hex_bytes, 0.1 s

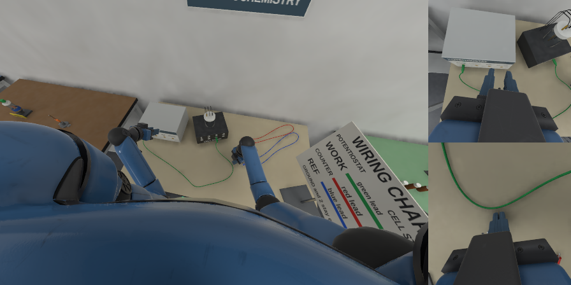R 135 868 338, -16 98 -8, -44 0 90, 2. L -324 643 430, 20 75 63, 95 0 -30, 24. Base. Camera 882, 0 87 49, 100 0 0

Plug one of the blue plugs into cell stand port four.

800800800800800800BE9800800800800800800BD5800800800
